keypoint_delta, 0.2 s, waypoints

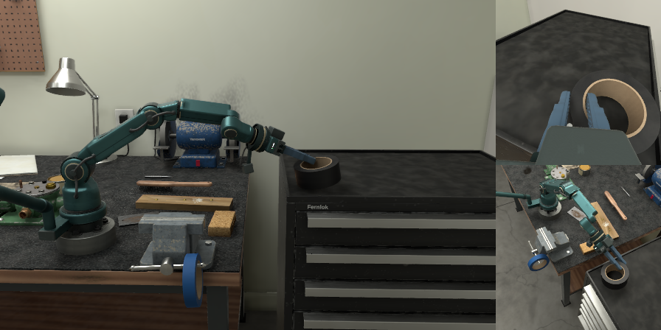R 158 304 1097, 86 42 28, 31 0 -95, 22. Camera 511, 0 28 96, 100 0 0

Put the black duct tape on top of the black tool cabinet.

R504496503496525469482524510
